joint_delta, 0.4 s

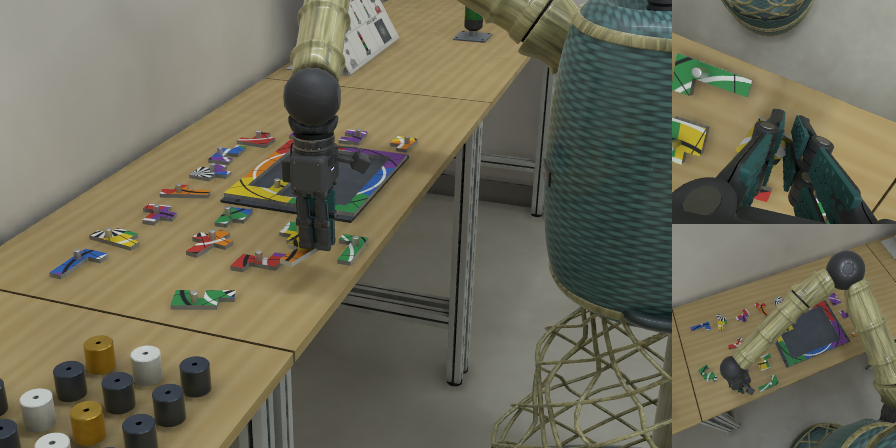R joints 122 16 62 115 -66 -62 -80, 574 100 75, -1 1 -100, 25 97 1, 11. Torso joints 533. Base. Camera 484 1478 747, 4 -90 -43, -100 -4 -1

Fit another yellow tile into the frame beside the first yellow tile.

R551564414517520533784496 B500500500
